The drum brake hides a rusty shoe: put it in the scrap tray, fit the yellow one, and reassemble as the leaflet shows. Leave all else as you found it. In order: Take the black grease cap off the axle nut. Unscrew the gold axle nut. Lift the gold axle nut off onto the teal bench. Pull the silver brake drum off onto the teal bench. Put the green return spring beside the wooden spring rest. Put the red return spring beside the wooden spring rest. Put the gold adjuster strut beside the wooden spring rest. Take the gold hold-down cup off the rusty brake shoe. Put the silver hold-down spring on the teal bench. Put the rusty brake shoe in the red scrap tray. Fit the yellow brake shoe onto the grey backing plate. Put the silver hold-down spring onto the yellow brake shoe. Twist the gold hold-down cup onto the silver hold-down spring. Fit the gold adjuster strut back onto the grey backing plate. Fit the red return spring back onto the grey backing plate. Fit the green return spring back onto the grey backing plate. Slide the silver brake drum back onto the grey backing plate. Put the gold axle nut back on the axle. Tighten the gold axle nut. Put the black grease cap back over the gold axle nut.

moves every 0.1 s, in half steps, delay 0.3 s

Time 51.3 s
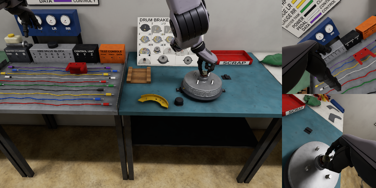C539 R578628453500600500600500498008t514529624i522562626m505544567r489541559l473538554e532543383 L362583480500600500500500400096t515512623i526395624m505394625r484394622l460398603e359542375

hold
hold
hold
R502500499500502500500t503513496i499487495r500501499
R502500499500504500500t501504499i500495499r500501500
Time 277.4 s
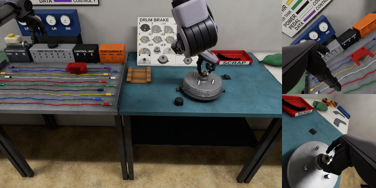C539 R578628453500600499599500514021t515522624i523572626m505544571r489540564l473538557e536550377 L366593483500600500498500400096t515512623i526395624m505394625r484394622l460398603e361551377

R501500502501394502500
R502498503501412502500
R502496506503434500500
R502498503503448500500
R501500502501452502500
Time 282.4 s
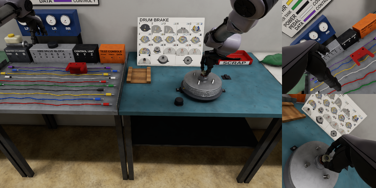C539 R578628454500600499487501599008t514531624i522563625m505544563r488542556l472539551e567524373 L366593483500600500498500400096t515512623i526395624m505394625r484394622l460398603e361552377

R499500498502558499500t505515495m500501499r500501500l500501500
R499500498502562499500
R499500498502566499500
R497500500500586500500
R497500500500604500500
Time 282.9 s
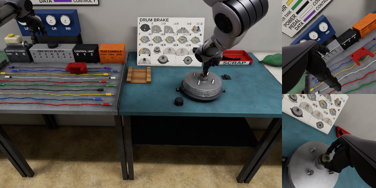C539 R578628454500600500538500592008t514531624i522563625m505545563r488542556l472540551e556532367 L366593483500600500498500400096t515512623i526395624m505394625r484394622l460398603e361552377

R497500500499614498500
R497500500499614498500
R496500501499614498500
R496500501497616500500
R497500502497614500500
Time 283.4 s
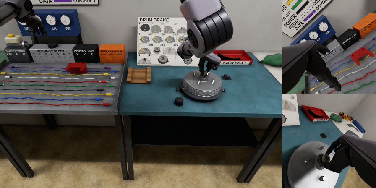C539 R578628453500600501592500539009t514530624i522563625m505545562r488543556l472540551e542544370 L366593482500600500498500400096t515512623i526395624m505394625r484394622l460398603e361552377

R497500502497614500500
R497500502498616501500
R497498502498602501500
R498498501496562501500
hold
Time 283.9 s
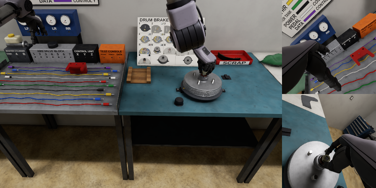C539 R577628453500600501573501431009t514530624i522563625m505545562r488543556l472540551e534556393 L366593483500600500498500400096t515512623i526395624m505394625r484394622l460398603e361552377

R500498500498504501500
hold
hold
R501500502500498500500t504512497i499489496
R501500502500496500500t501503499i500497499
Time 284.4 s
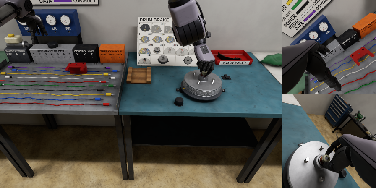C539 R576628453500600500542500409009t514530624i522563625m505545562r488543556l472540551e536556404 L366593483500600500498500400096t515512623i526395624m505394625r484394622l460398603e361552377

R500498500500494500500t500499500i500501500
R500500500500490500500
R502500499500476500500t500499500
R502500499500460500500i500501500
R500500497500430500500t500497500i500503500
R502500499500400500500t501494500i501505500m500499504r500499503l500499503
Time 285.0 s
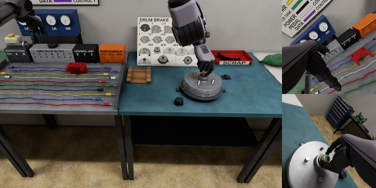C539 R577628453500600500546500411012t514528624i522564625m505545562r488543556l472540551e536556403 L366593483500600500498500400096t515512623i526395624m505394625r484394622l460398603e361552377

R503502498500388500500t501495500i501505500m500498507r500498506l501498505
R504500499502384499500i500503500m500498507r500497507l501498506
R504498499502382499500m500499507r500499505
R503500500502384499500m500500505r500500504l500499503
R501500502503386500500
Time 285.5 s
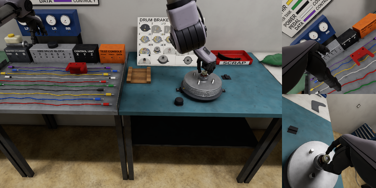C539 R577628453500600499592500462019t515523624i522569625m505544566r488542559l473539554e533555387 L366593483500600500498500400096t515512623i526395624m505394625r484394622l460398603e361552377

R501500502501384502500r500500502
R503498500501390502500m500500501l500500501
R502498503501396502500
R501498502501412502500
R502498503501434502500
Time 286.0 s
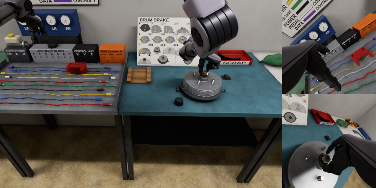C539 R578628453501600499578500563020t515522624i523570625m505543574r489540566l473537559e545541367 L366594482500600500498500400096t515512623i526395624m505394625r484394622l460398603e361551377

R502500503501448502500
R501500502500450500500
R501500502500450500500
R500500500500450500500
R500500500498450501500
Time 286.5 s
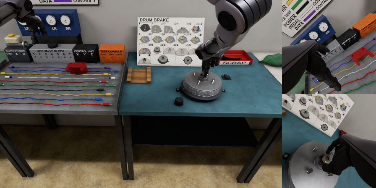C539 R578628454500600500516500599020t515522624i523570625m505543574r489540566l473537560e558530368 L366593483500600500498500400096t515512623i526395624m505394625r484394622l460398603e361551377

R500500500497452500500
R500498503498452501500
R497498502498444501500
R497498502498424501500
R497498502498404501500
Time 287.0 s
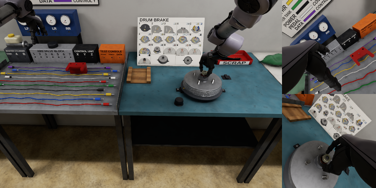C539 R578628454501600500471500596020t515522624i523570625m505543574r489540566l473537560e570522377 L366594483500600500498500400096t515512623i526395624m505394625r484394622l460398603e361552377

R497498502498392501500
R496500501498388501500
R494502499497386500500
R496502498497382500500
R498500497494384499500
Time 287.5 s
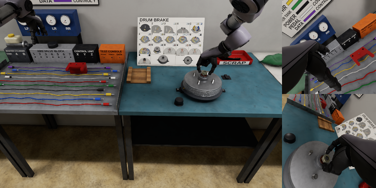C539 R578628455501600501414501551020t515522624i523570625m505543574r489540566l473537560e571527391 L366593483500600500498500400096t515512623i526395624m505394625r484394622l460398603e361552377

R498500497496384498500
R496500498496384498500
R498500497495392496500
R497498500495432496500
hold
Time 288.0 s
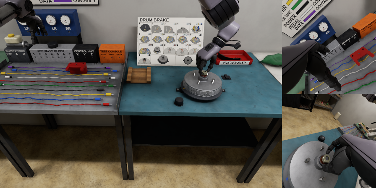C539 R577628455500600502414501450020t515522624i523570625m505543574r489540566l473537560e558542410 L366593483500600500498500400096t515512623i526395624m505394625r484394622l460398603e361552377

hold
R502500499499500498500
Rt500501500i500499500
R502502499t500504500i499495500
R502502499500498500500t500508500i499492500
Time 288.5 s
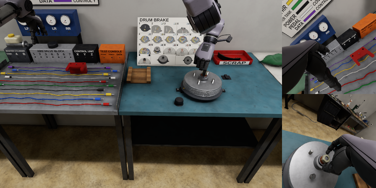C539 R576627454500600500450500414020t515522624i523570625m505543574r489540566l473537560e550548414 L366593483500600500498500400096t515512623i526395624m505394625r484394622l460398603e361552377

R502500499500502500500t500510500
R502500499500508500500t501504499i500496499m500500499
R500500500500522500500t501508498i499492497m500500497r500500497l500500498
R500500500500540500500t502514495i499486494
R503500500500572500500t502515496i499486495m500500497r500500497l500500497
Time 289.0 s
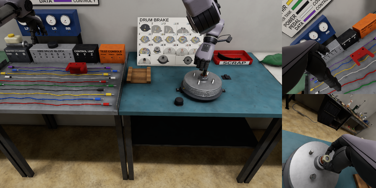C539 R577628454500600500450500414010t515528624i522564626m505543574r489540566l473537560e550548414 L366593483500600500498500400096t515512623i526395624m505394625r484394622l460398603e361552377

R503500500500600500500t503516495i499486495m500500497r500500497
R504498502500616500500m500500497l500500498
R504498502503616500500t504515496m500500497r500500497l500500498
R504498499503620500500m500500497r500500497l500500498
R504498499503616500500
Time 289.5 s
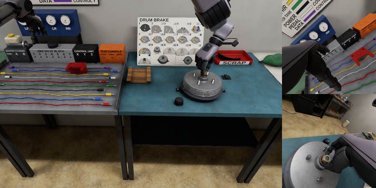C539 R577628454501600500414501450008t513529624i522562624m505543570r489540562l473537557e557543411 L366593483500600500498500400096t515512623i526395624m505394625r484394622l460398603e361551377

R504498499503618500500m500500497r500501497l500501498
R504498499503612500500
R504498499503596500500
R503500498503574500500t505514496i499485495m500501498r500501499l500501498
R503500498502564499500
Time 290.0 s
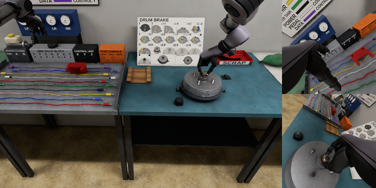C539 R577628455501600499414501551008t513530624i522563625m505543566r488541558l473538554e570528391 L366593483500600500498500400096t515512623i526395624m505394625r484394622l460398603e361551377

R505500496502558499500
R503500498502552499500
R500500497502548499500
R500498497502548499500
R500500497502548499500t501514496m500501500r500501500l500501500
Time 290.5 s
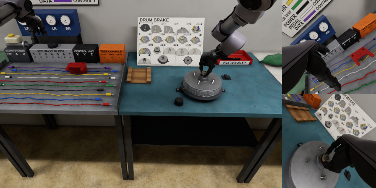C539 R578628454500600499468501595008t516530624i522563625m505544563r488542556l472539551e571521379 L366593483500600500498500400096t515512623i526395624m505394625r484394622l460398603e361551377

R502500499502548499500
R500500497502554499500
R500500497500558497500
R502500499502560499500
R502500499500570500500
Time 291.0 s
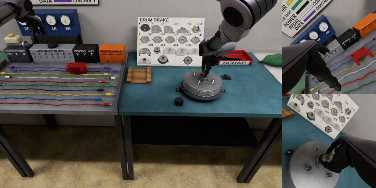C539 R578628454500600500512500599009t515530624i522563625m505545563r488543556l472540551e560529369 L366593483500600500498500400096t515512623i526395624m505394625r484394622l460398603e361552377

R500500497500590500500t504512496i499486495
R500500497500606500500t503507498i499491497
R500500497500614500500t502506499i499493498
R499500498499618498500t501508498i499491497
R496500498499616498500t501511497i499490497
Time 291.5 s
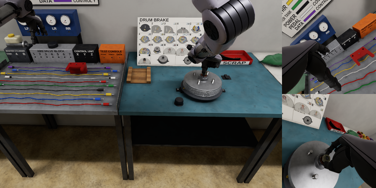C539 R578628453500600500569500572009t515530624i522563625m505545563r488543556l472540551e548538367 L366593483500600500498500400096t515512623i526395624m505394625r484394622l460398603e361552377

R497500500500616500500t502513496i499489496
R497500500498616501500t503515496i499487496
R497500500498616501500t503516495i499486495
R498500501498614501500
R498500501497598502500
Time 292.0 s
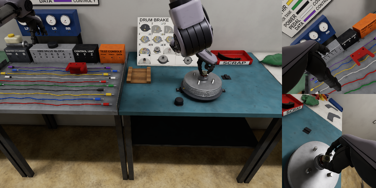C539 R577628453500600501597500475010t514529624i522562625m505545563r488543556l472540551e534553383 L366593483500600500498500400096t515512623i526395624m505394625r484394622l460398603e361552377

R498498501497556502500
R500500500498516501500
hold
hold
R502500499500498500500t502509497i499491497
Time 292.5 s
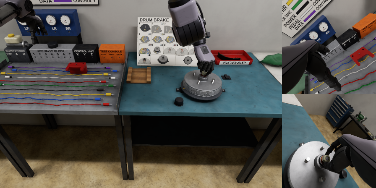C539 R577628453500600500543500409009t514529624i522562625m505545563r488543556l472540551e536556404 L366593483500600500498500400096t515512623i526395624m505394625r484394622l460398603e361552377

R502500499500496500500t501502500i500498500
R500500500500494500500t500499500i500501500
R500500500500490500500
R500500500500476500500i500501500
R502500499500458500500t500499500i500501500
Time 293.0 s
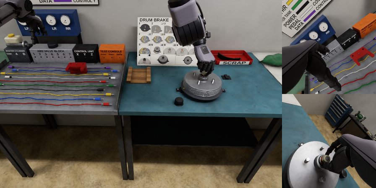C539 R577628453500600500543500410010t514528624i522562625m505545563r488543556l472540551e536556404 L366593483500600500498500400096t515512623i526395624m505394625r484394622l460398603e361552377

R502500496500428500500t500496500i500504500
R503500498500402500500t501495500i501505500m500499505r500498504l500499503
R503500498500390500500i500505500m500499506r500499505l500499504
R503500500502384499500m500500506r500499505l500499504
R503500500502382499500m500500506r500499505l500499504
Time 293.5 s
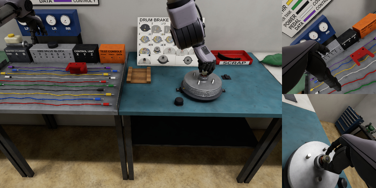C539 R577628453500600500570500429014t514526624i522565625m505545563r488543556l472540551e534556397 L366593483500600500498500400096t515512623i526395624m505394625r484394622l460398603e361552377

R503500500502382499500m500499505r500499504l500499504
R503498500501384502500m500499504r500499504l500499503
R501498502501386502500
R502498503501388502500
R501500502501396502500l500500501
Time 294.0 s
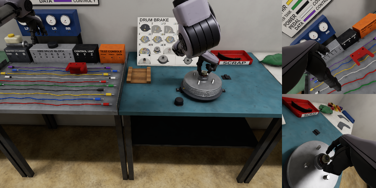C539 R578628453501600499597499525020t515522624i523570625m505544572r489541564l473538557e539548373 L366593483500600500498500400096t515512623i526395624m505394625r484394622l460398603e361551377

R502498503501416502500
R502498503503436500500
R502498503501448502500
R501500502501452502500
R501500502500450500500
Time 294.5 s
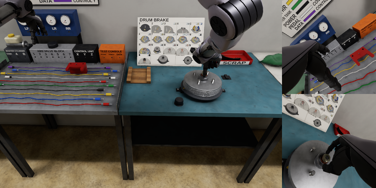C539 R578628453501600499535501594020t515522624i523570625m505543574r489540566l473538560e554533367 L366594483500600500498500400096t515512623i526395624m505394625r484394622l460398603e361551377

R500500500497452500500
R500500500498452501500
R498500501498452501500
R500498503498452501500
R497498502498446501500
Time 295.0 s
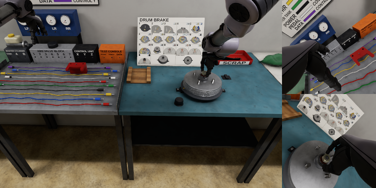C539 R578628454501600500490500599020t515522624i523570625m505543574r489540566l473538560e565525372 L366593483500600500498500400096t515512623i526395624m505394625r484394622l460398603e361552377

R497498502498426501500
R497498502498406501500
R497498502498394501500
R496500501498388501500
R494502499497382500500
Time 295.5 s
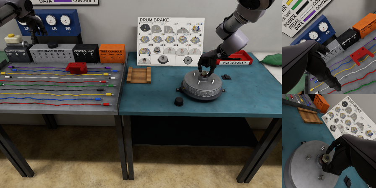C539 R578628454501600500442501581020t515522624i523570625m505543574r489540566l473538560e572522384 L366594483500600500498500400096t515512623i526395624m505394625r484394622l460398603e361552377

R496502498497384500500
R498500497494384499500
R498500497496386498500
R496500498496382498500
R496500495495388496500
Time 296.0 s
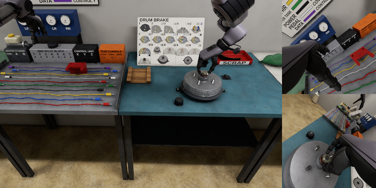C539 R577628455500600502400501492020t515522624i523570625m505543574r489540566l473538560e564537403 L366593483500600500498500400096t515512623i526395624m505394625r484394622l460398603e361552377

R497498500495426496500
R499500498496470498500
hold
hold
R500500500499496498500
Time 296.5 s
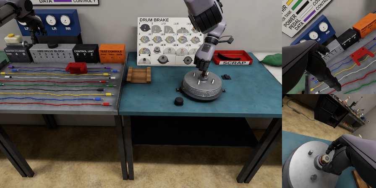C539 R576628454499600501447500415020t515522624i523570625m505543574r489540566l473538560e550548414 L366593483500600500498500400096t515512623i526395624m505394625r484394622l460398603e361552377

R500498500500494497500t500504500i499497500
R500498500500498497500t500507500i499493500
R502500499499508498500t500510500i499490500
R501500502500522500500t501502500i500498500
R501500502500540500500t501506499i500495498m500500498r500500498l500500498
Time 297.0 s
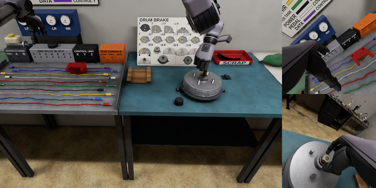C539 R577628454500600500451500413020t515522624i523570625m505543574r489540566l473538560e549548414 L366593483500600500498500400096t515512623i526395624m505394625r484394622l460398603e361552377

R500500500500572500500t502511496i499489495m500500497r500500497
R501500502501600502500t502514496i499487495m500500497r500500497l500500497
R503500500503614500500t502516495i499486495m500500497r500500497
R504498502503618500500m500500497r500500497l500500498
R504498502503618500500t503515496m500500497r500500497l500500498
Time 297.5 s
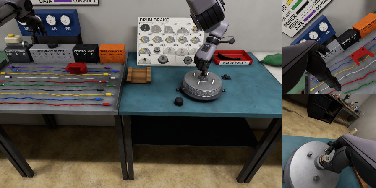C539 R577628454502600500427501432009t515529624i522563625m505544572r489540564l473538558e554545413 L366593483500600500498500400096t515512623i526395624m505394625r484394622l460398603e361551377

R506498501504618502500m500500497r500500497l500500498
R504498499504616502500
R504498499503614500500t504514496m500500497r500501497l500501498
R504498499503596500500
R503498498503572500500i499485495m500500497l500501498
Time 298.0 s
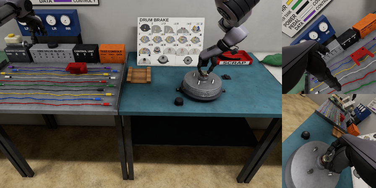C539 R577628455502600499405502531008t513530623i522563625m505544568r489540560l473538555e568531396 L366593483500600500498500400096t515512623i526395624m505394625r484394622l460398603e361551377

R503500498502564499500m500501498r500501499l500501498
R503500498502558499500
R503498498502554499500
R502498499502550499500
R502500499503548498500
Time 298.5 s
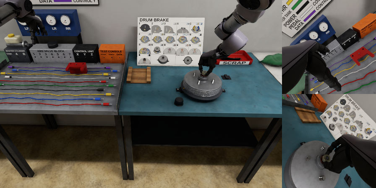C539 R578628454500600499458501591008t515530623i522563625m505544564r488542556l472539552e571521381 L366593483500600500498500400096t515512623i526395624m505394625r484394622l460398603e361551377

R502500499502548499500
R502498499502550499500
R500500497502556499500
R500500497502558499500
R502500499502560499500
